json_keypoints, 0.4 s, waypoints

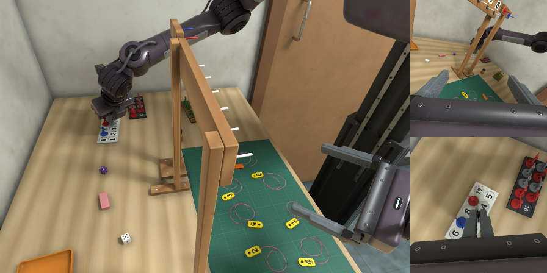R 514 -523 50, 4 -51 -86, -98 -17 6, 6. L 338 65 238, 30 -94 -16, -85 -34 40, 110. Base. Camera 650 179 540, -46 -62 -64, -83 55 6
{"right": {"points": [509.0, -461.6, 152.9, 526.3, -521.1, 49.3, 500.8, -525.5, 50.8]}, "left": {"points": [301.9, 177.8, 257.6, 282.2, 42.9, 263.9, 392.9, 86.9, 211.9]}, "base": [0.0, 0.0, 0.000]}

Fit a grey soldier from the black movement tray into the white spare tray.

{"right": {"points": [507.7, -459.7, 138.6, 524.7, -519.3, 35.1, 500.4, -523.5, 36.5]}, "left": {"points": [301.7, 177.8, 257.6, 281.9, 42.9, 263.9, 392.7, 86.9, 212.0]}, "base": [0.1, 0.0, 0.000]}
